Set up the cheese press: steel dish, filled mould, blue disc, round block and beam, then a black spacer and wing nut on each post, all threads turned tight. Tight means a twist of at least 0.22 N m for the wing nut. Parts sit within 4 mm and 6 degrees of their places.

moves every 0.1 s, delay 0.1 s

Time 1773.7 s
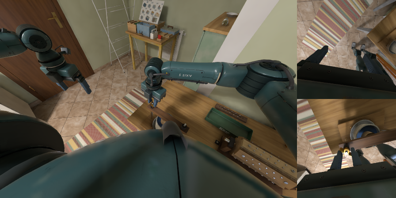C551 R502608330500600501575500433027e570545302 L413584330499600500598501482110e367524270

hold
hold
hold
hold
R500493500
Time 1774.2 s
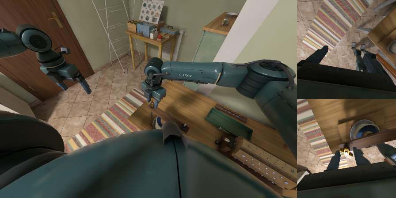C551 R502608330500600501574500433040e570545302 L413584330499600500598501482110e367524270

R500485500
R500479500
R500477500
R500479500
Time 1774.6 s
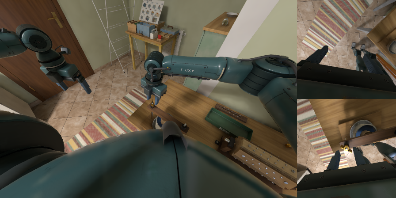C551 R502601329500600501574500433040e571542302 L413584330499600500598501482110e367524270

R501485500
R500492500
hold
hold
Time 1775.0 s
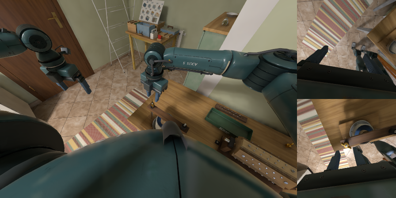C551 R502596329500600501574500433040e571539302 L413584330499600500598501482110e367524270

hold
B496498504
B484495511
B469492521
B459490527
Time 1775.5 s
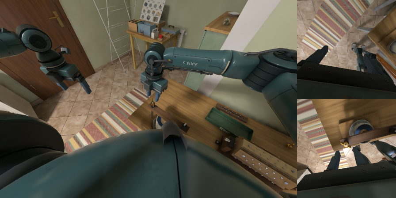C552 R502596329500600500574500433040e571539301 L413585329499600500598501482110e367524269

B458490527
B467492522
B482496513
B496496505
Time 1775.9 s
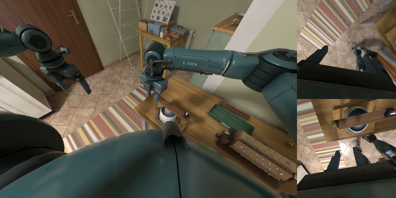C551 R502596330500600501574500433040e571539303 L413584330499600501598501482110e367525271

B501491506
B500483513
B499476519
B498472521
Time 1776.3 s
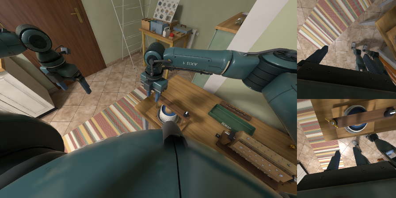C551 R502596329500600500574500433040e571539302 L413585329499600500598501482110e368524270

B497473521
B497476519
B498483514
B499491507
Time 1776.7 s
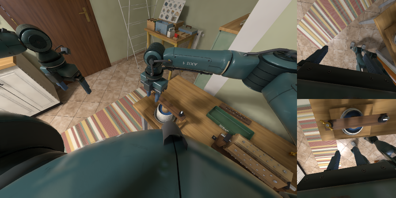C551 R502596329500600501574500433040e571539302 L413584330499600500598501482110e367524270

hold
hold
hold
hold
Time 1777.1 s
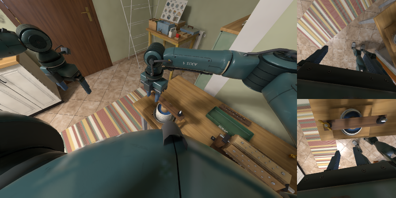C551 R502596329500600501574500433040e571539302 L413584330499600500598501482110e367524270

hold
hold
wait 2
L500499500
R500499500e500502500 Le500504500
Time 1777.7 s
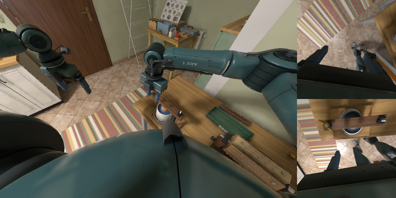C551 R502596329500600501574500433040e571539302 L413584330499600500598501482110e367524270

Re500505500 Le500508499
Re500506500 Le501509499
Re500506500 Le501509499
Re500507500 Le501509499
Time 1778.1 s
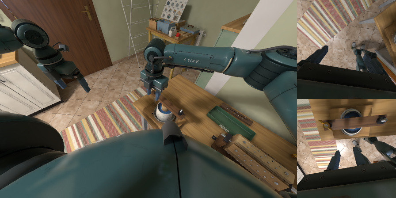C551 R502592329500600501574500433040e571537302 L413581330499600500598501482110e367523270

Re500508500 Le501510499
Re499509500 Le501511500
Re499508500 Le501510500
Re499507500 Le502508500
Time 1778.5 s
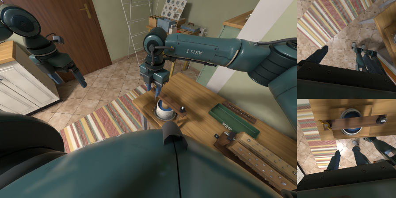C551 R502585329500600501574500433040e571533302 L413573330499600500598501482110e368521270

R500500501e499508499 Le502508499
Re498509499 Le503509499
Re498510499 L499500501e503510499
Re498510499 Le503510500
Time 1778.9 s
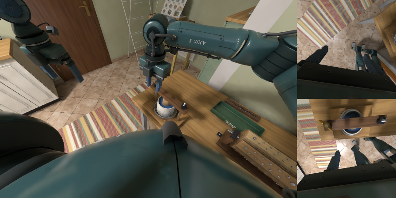C551 R502577330500600501574500433040e571529302 L413566330499600500598501482110e369517269

Re498509499 Le503509500
Re498509499 Le503509499
Re497510499 Le504509499
Re497510499 L500501500e504509499
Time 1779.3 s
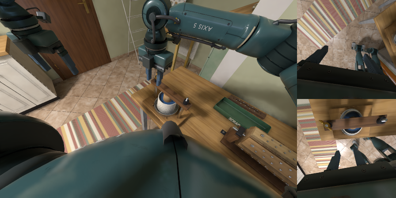C551 R502568329500600501574500433040e570525302 L413557330500600500598500482110e370513269

R500501500e497509499 Le504509500
Re498507499 Le503507500
Re498505499 Le502505500
hold
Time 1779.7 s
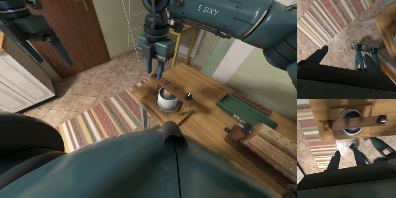C551 R502560329500600501574500433040e569521301 L413549330500600500598500482110e371508269

R500501500e499503500 Le501502500
hold
hold
hold
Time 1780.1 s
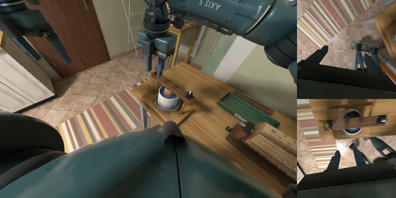C551 R502558329500600501574500433040e569520301 L413547330500600500598500482110e372507269

hold
R512501498500504500500
R527502494500509500504
R541502491500513500500
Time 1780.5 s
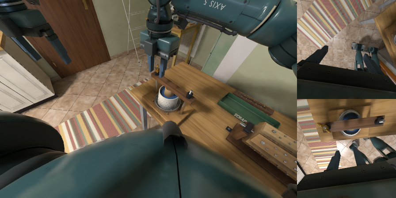C551 R506558329500600501571500430041e571520300 L413547330500600500598500482110e372507269

R549502490500516500500
R552503489499518500500
R552503488499518500505
R553502488500518500500
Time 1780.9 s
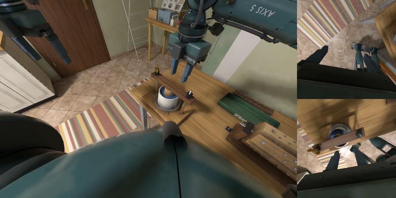C551 R527560324500600501551501414048e590522294 L413547330500600500598500482110e372507269

R553502489500518500500
R553503489499517500500
R553503489499517499505
R553502489499518499500
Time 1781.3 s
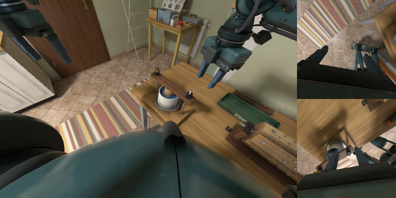C551 R551561319500600501526501404053e608525280 L413547330500600500598500482110e372507269

R552502489500518500503e528504461
R552503489500517500500e525504460
R553503489500517500500e520506462
R553503489499518499500e517506463
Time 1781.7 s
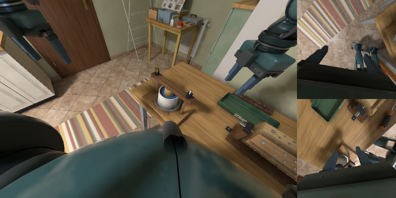C551 R574562314499600501499501400057e621527263 L413547330500600500598500482110e372507269

R553502489500518499505
R553502490500517500500
R553503489500517500503
R553503489500518499500
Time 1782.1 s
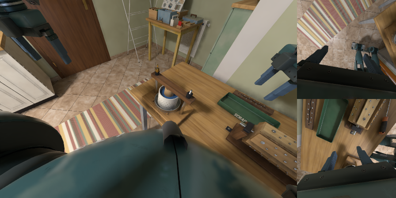C551 R598563309499600500472500404065e628530246 L413547330500600500598500482110e372507269

R553503489500518499500
R553502490500517500500
R553502490500517500505
R553503489500518499500
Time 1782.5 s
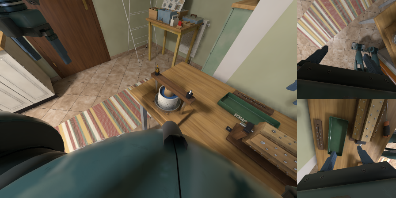C551 R621564304499600501448500415069e630533235 L413547330500600500598500482110e372507269

R553503489500518499500
R553502489500517499500
R553502488500517499506
R552503486500518499500
